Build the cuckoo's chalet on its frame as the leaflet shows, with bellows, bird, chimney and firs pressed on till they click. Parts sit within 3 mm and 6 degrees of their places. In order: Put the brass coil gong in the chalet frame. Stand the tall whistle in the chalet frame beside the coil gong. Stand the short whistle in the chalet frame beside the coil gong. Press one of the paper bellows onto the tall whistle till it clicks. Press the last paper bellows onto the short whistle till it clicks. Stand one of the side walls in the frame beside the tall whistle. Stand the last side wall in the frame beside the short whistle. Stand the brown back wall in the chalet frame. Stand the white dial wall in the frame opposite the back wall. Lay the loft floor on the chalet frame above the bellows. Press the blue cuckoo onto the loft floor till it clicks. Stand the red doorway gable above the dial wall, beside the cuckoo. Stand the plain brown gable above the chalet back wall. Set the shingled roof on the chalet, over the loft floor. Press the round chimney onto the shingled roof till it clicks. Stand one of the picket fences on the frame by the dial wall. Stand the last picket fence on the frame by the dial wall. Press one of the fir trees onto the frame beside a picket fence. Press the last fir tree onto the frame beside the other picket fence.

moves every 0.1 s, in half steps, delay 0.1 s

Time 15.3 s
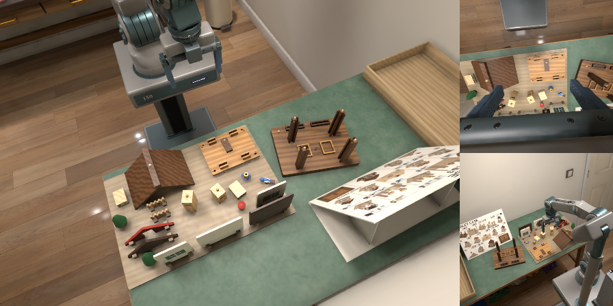C560 R473629383500600501593500536110e425547453

hold
B501500503
B502500511
B505500524
R502500501 B507500538
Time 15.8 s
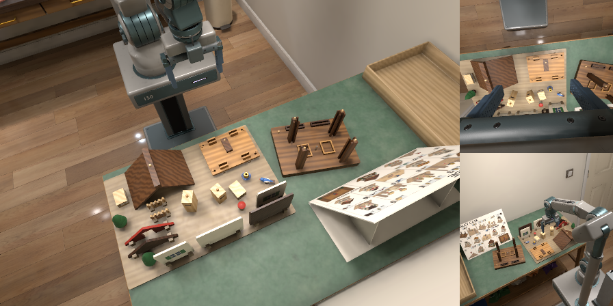C560 R474629383500600501593500538110e426547452

B510500550
R502500501 B511501560
B513501568
B515501575
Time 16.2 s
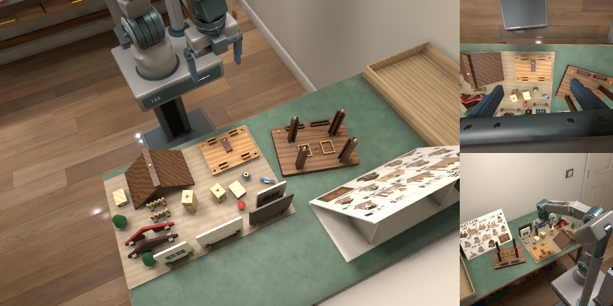C560 R488629389500600501586500550110e429547451

B516501580
R502500501 B517501585
B517501587
B517502587
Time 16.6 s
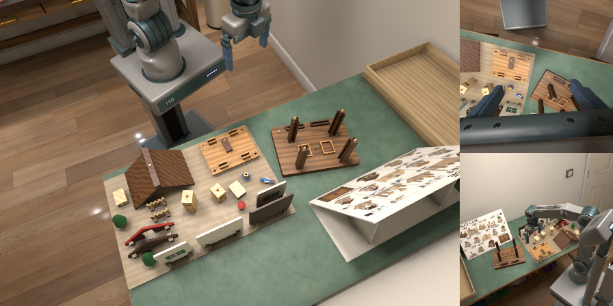C560 R508629402500600501573500568110e436547449

B516502584
B515501580
B514501572
B513501566
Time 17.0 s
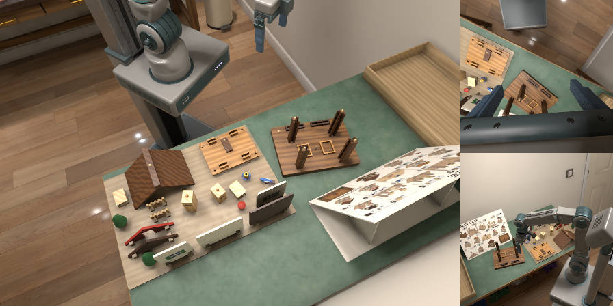C560 R524629419499600500556500583110e444547448

B512501557
R499500498 B510501546
B507501534
B504500521
